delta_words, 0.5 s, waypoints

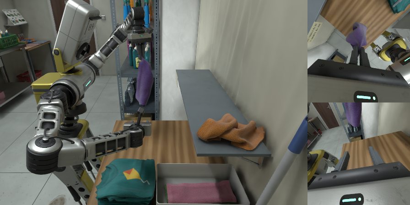R -69 506 800, 3 31 95, 100 0 -3, 60. L -67 266 1064, 6 99 -8, -88 1 -48, 7. Base. Camera 1559, 0 45 89, 100 1 0

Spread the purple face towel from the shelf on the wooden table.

R right 0 L away 1 tipaway 1 cw 20 tipleft 1 open 1 B500500500
